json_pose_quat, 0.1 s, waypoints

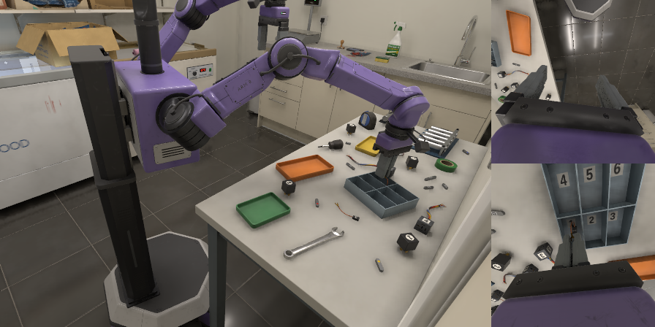R 573 -487 51, 0 0 -100, -100 8 0, 7. L 418 -74 326, 0 0 -100, 0 100 0, 94. Base. Camera -144 -879 489, 45 72 -53, 87 -49 5
{"right": {"position": [0.573, -0.487, 0.051], "rotation": [0.000, -0.678, 0.735, 0.002], "gripper": 0.007}, "left": {"position": [0.418, -0.074, 0.326], "rotation": [0.000, -0.001, 1.000, 0.000], "gripper": 0.094}, "base": [0.000, 0.000, 0.000]}

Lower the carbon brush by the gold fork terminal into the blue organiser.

{"right": {"position": [0.573, -0.484, 0.035], "rotation": [-0.003, -0.672, 0.740, 0.000], "gripper": 0.005}, "base": [0.000, 0.000, 0.001]}
